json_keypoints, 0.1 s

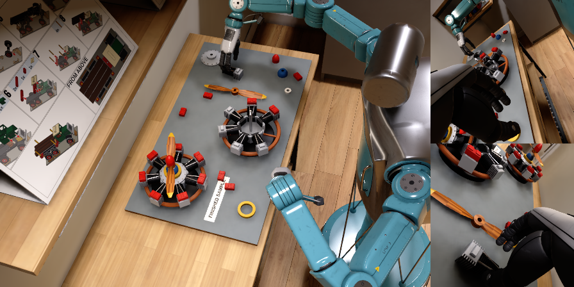R 574 -448 77, 0 0 -100, 46 89 0, 44, tips 15 17 124, 21 76 126, 4 76 126. L 418 203 214, 0 0 -100, -7 100 0, 28, tips 15 -25 125, 22 -68 126, 4 -68 126. Base. Camera 491 908 1427, 8 -59 -81, -100 -3 -7
{"right": {"points": [574.9, -447.5, 196.9, 559.6, -476.2, 77.0, 589.3, -419.3, 76.8], "thumb": [15.3, 17.2, 124.5], "index": [21.0, 76.3, 126.1], "middle": [4.1, 76.4, 125.7]}, "left": {"points": [418.5, 202.6, 334.4, 416.4, 226.9, 214.4, 419.9, 178.8, 214.3], "thumb": [14.9, -25.0, 124.8], "index": [21.7, -68.4, 125.8], "middle": [4.1, -68.1, 125.7]}, "base": [0.0, 0.0, 0.000]}

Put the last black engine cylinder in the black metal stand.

{"right": {"points": [575.6, -446.7, 186.8, 560.3, -475.7, 67.0, 590.1, -418.6, 66.7], "thumb": [15.5, 16.9, 124.5], "index": [20.9, 76.4, 126.0], "middle": [4.2, 76.2, 125.7]}, "left": {"points": [418.6, 202.4, 334.3, 416.4, 226.8, 214.4, 420.0, 178.4, 214.3], "thumb": [15.2, -24.9, 124.4], "index": [21.6, -68.5, 125.8], "middle": [4.2, -68.1, 125.6]}, "base": [0.1, 0.0, 0.000]}
